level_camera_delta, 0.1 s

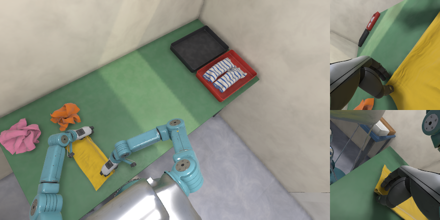R -157 1115 102, 0 100 0, -78 0 -63, 25, tips 15 27 124, 21 66 125, 4 66 125. L -317 1115 299, -13 98 16, -78 0 -63, 25, tips 15 -26 124, 21 -66 126, 4 -66 125. Base. Camera 1939, 12 91 39, 99 -13 0

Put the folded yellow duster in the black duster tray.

R505494504500500500506t500498500i500503500m500503500 L506494504500500500506t500502500i500496500m500497500
